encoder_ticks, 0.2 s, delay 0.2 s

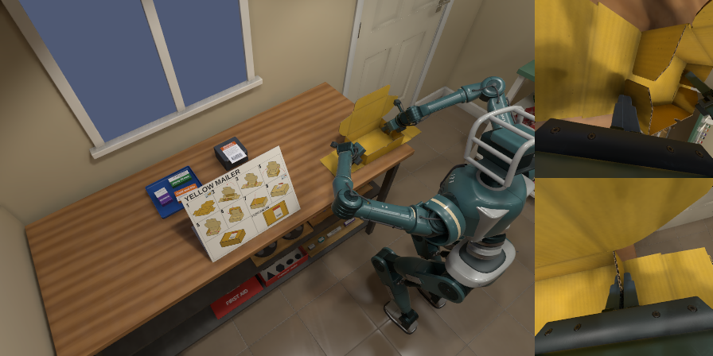R joints 121 26 -126 102 -101 55 82, 562 -115 888, 55 -1 -83, -2 -100 -1, 3. L joints 112 50 -116 102 -55 50 37, 492 135 889, 13 -57 -81, -2 -82 58, 0. Torso joints 260. Base. Camera -163 1001 2095, 53 -31 -79, -56 -83 -5
3429,2344,619,3209,897,2679,2976,3,3327,2622,730,3203,1427,2613,2474,0,260,0,0,2048

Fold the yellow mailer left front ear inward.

3423,2342,606,3226,844,2663,3018,5,3337,2481,729,3148,1465,2662,2531,4,259,0,0,2048
